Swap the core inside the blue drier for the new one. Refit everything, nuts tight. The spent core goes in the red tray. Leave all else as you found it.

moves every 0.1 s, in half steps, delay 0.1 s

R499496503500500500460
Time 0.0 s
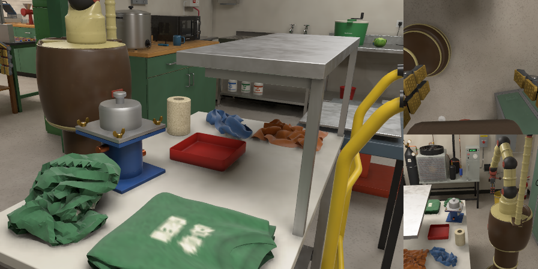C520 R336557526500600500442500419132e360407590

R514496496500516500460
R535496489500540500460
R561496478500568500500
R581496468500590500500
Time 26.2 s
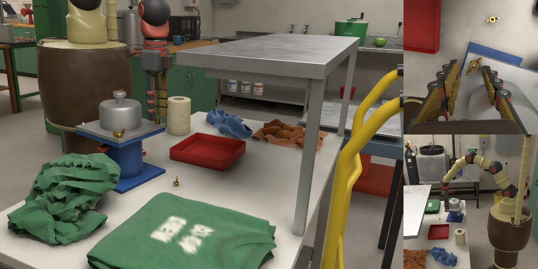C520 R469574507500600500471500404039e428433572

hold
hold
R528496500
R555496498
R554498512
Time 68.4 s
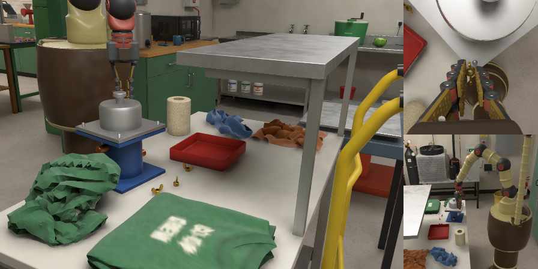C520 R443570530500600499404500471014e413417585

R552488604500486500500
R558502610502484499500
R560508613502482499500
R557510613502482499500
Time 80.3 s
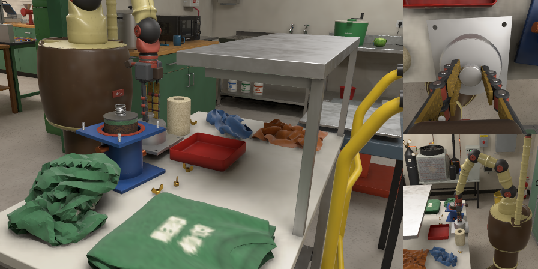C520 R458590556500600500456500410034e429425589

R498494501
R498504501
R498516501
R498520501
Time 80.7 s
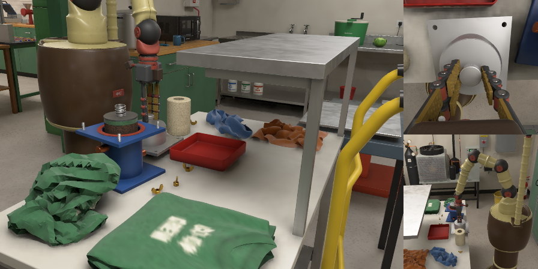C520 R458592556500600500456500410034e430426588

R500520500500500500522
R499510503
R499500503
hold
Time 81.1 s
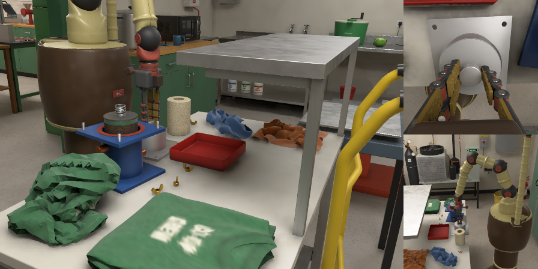C520 R458596555500600500456500410034e432430586

hold
hold
hold
hold
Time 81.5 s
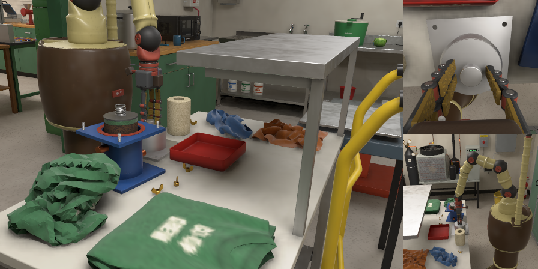C520 R458596556500600500456500410055e432430586

hold
hold
hold
R498466501
R496430498500502500540
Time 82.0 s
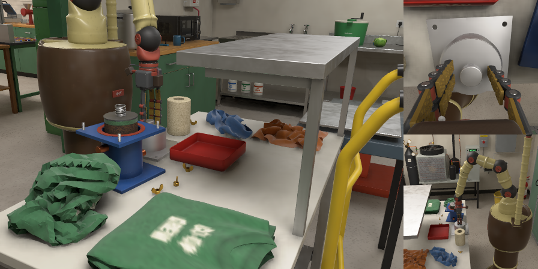C520 R458596556500600500456500410056e432430586

R495396480499504498540
R487386461500506500540
R483388431500508500540
R478402411501510502540
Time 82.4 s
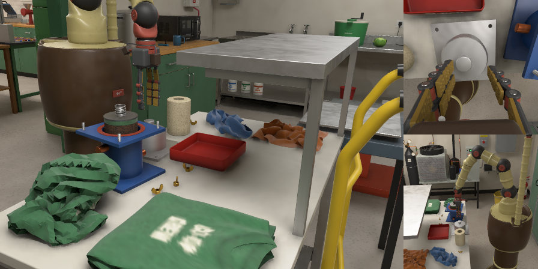C520 R456576550500600499453500412057e424417592

R474418392501510502540
R470430383501510502540
R469444377501510502537
R468456375500510500500
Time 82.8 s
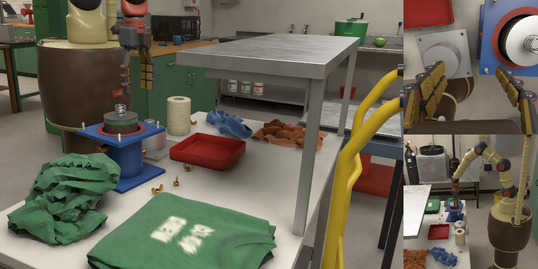C520 R451559527500600500447500415088e416412590

R468480382498508501500
R471502396498508501500
R482526430498506501500
R491534461
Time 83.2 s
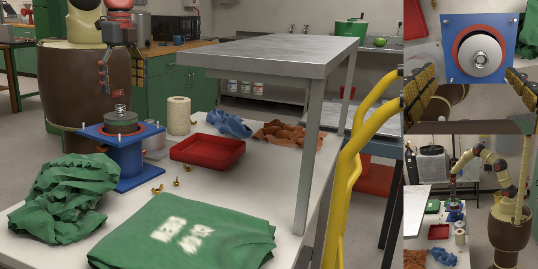C520 R446557504500600501442501419112e413418578

R497524490497502502500
hold
R500496504
hold
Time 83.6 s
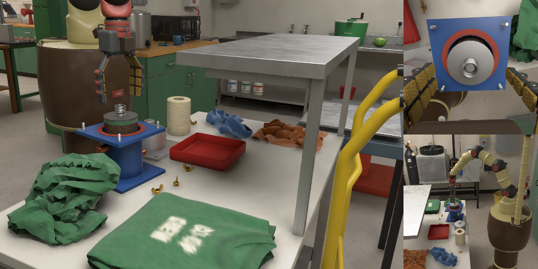C520 R445562500500600501441500419112e413422573

R498502501
R498524501
R498548501
R498556504
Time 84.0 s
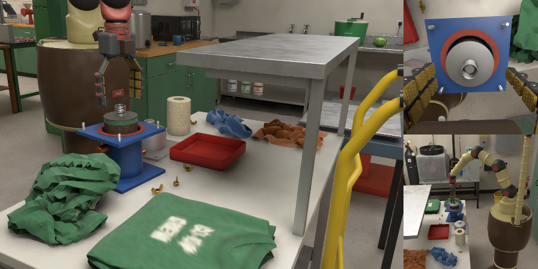C520 R445565500499600500441500419112e414424572

R499546503499500498460
R499524505499500498460
R499508505499500498460
hold
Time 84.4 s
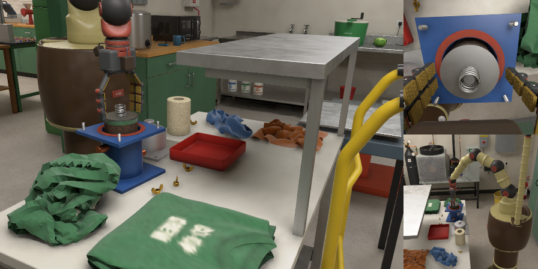C520 R445574500500600500441500419110e415429568

R499496503500500500460
R498496501500500500460
R500496500500500500490
R499496503500500500490
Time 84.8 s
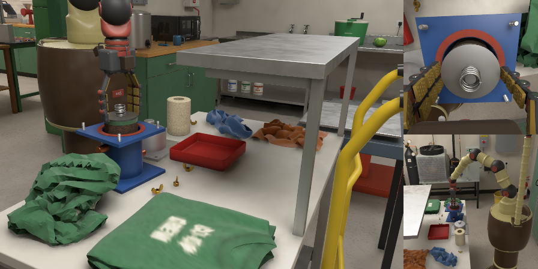C520 R445574500500600500441500419095e415429568

R499496503500500500490
hold
hold
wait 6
R506472515500496500500
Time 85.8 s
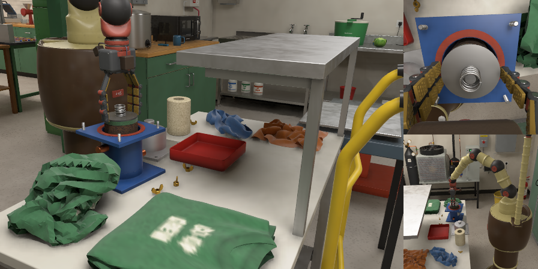C520 R445574500500600500441500419095e415429568

R516452528500490500500
R539452551498480501500
R560474578500472500500
R577500596500468500500
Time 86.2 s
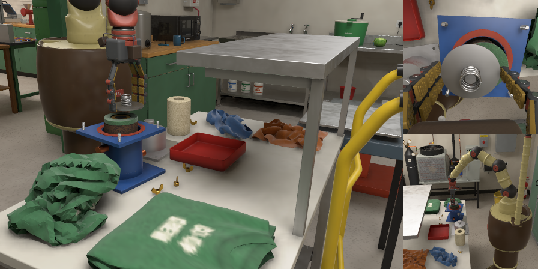C520 R448568505500600500447500415095e416424574

R582512600500464500500
R582522603502464499500
R582524603502464499500
R582524603502464499500
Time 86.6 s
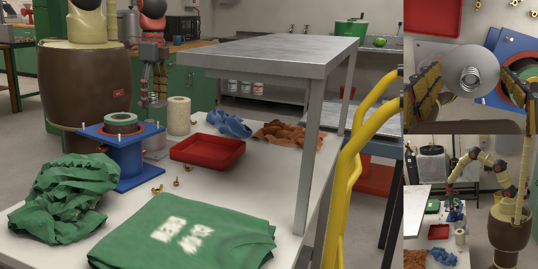C520 R465571526499600499470499405095e425422583

R583524605501462497500
R583524605501462497500
R583524605502464499500
R583526605502464499500
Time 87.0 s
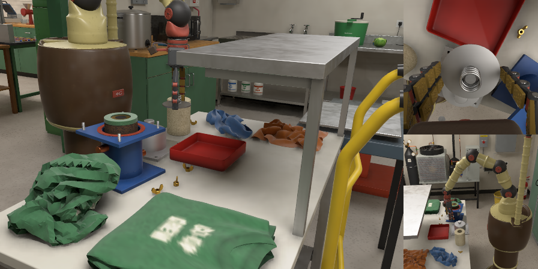C520 R484577550499600499499499400095e436423592

R582528603502464499500
R581530601501462497500
R578538598501462497500
R572558590502462499500
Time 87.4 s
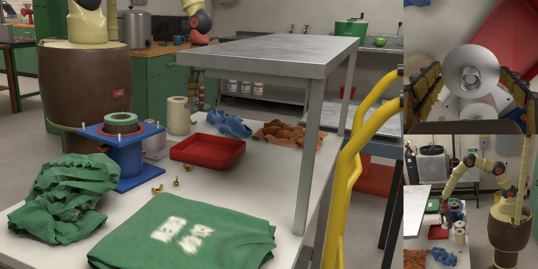C520 R501585572499600499526499403095e449427602

R562578577502464499500
R544594555502466496500
R528598535502468496500
R513582518501476497500
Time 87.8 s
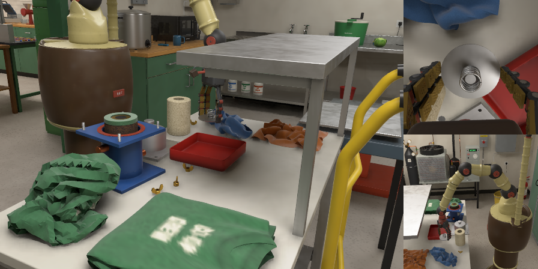C520 R513602587499600500549500413095e462440609

R504556507501484497500
R500524500501492497500
hold
R499496498
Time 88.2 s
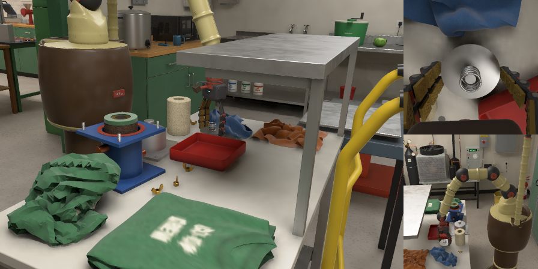C520 R514613588500600500558500419095e468451608

hold
R497498499
R499508498
R497522499
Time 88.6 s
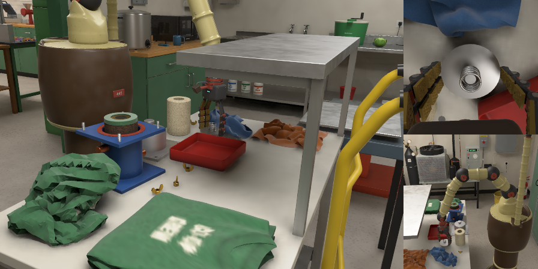C520 R514613588500600500558500419095e468451608

R497528499
R497526499500500500517
R497512499
R496504500
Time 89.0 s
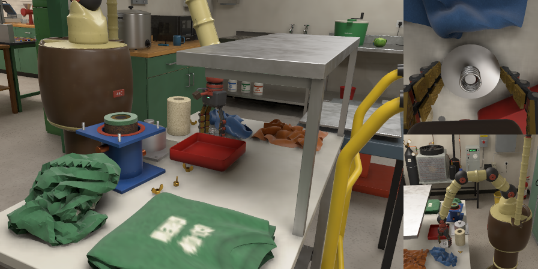C520 R515619588500600500558500419095e470456607

hold
R497500499
hold
hold
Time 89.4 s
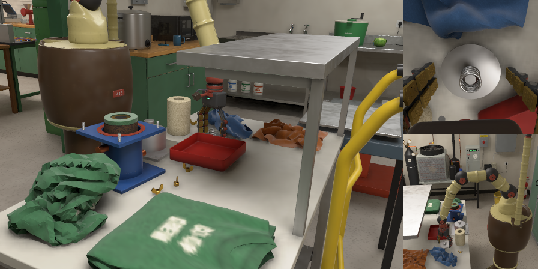C520 R514620588500600500558500419112e470457607

hold
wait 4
R496496498
hold
hold
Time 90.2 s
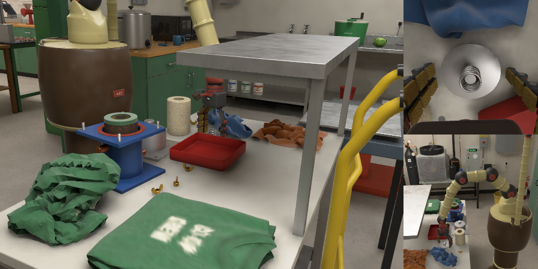C520 R514620588500600500558500419112e470457607

hold
R497466499
R496432498
R491402489499510498500
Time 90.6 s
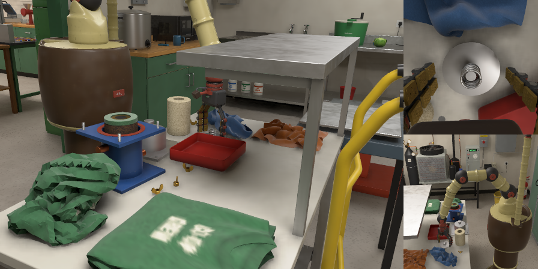C520 R514616588500600500558500419112e469455607

R477392476500524500500
R461392453500534500500
R444402433501538502500
R430418416501538502500
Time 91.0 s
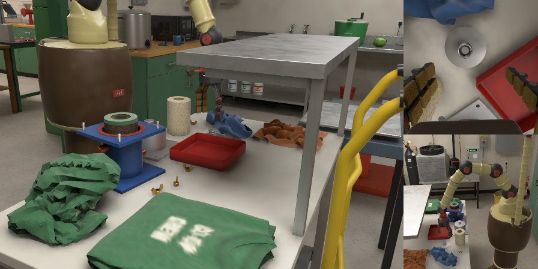C520 R509595581501600500543499410112e460438607

R426430406501538502500
R421442405501538502500
R419448402499538503500
R416456401499540503500
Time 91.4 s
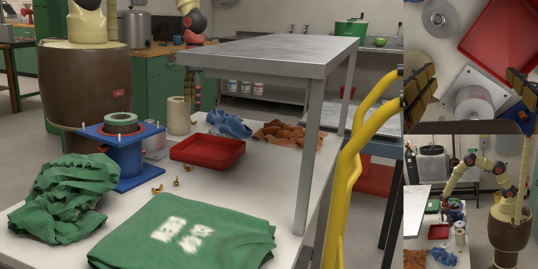C520 R494582562501600501517500401112e446427599

R417460398498540501500
R416464396498538501500
R416466396499538503500
R414470397499540503500
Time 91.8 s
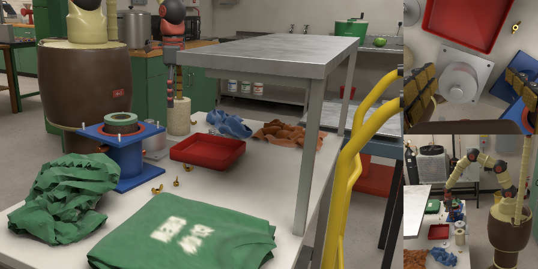C520 R477574541501600500489501401112e434422591

R413472396498540501500
R413474396498538501500
R416476396499538503500
R420482403499536503500
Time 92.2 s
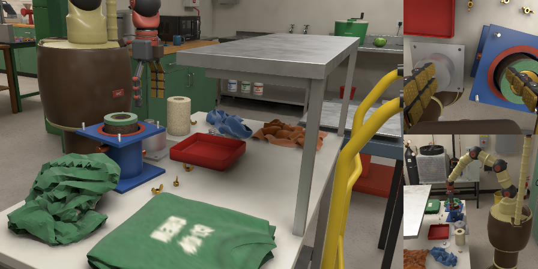C520 R460569519501600501462501407112e423422581

R427484411497534502500
R442488432497526502500
R459490454498518501500
R481492479
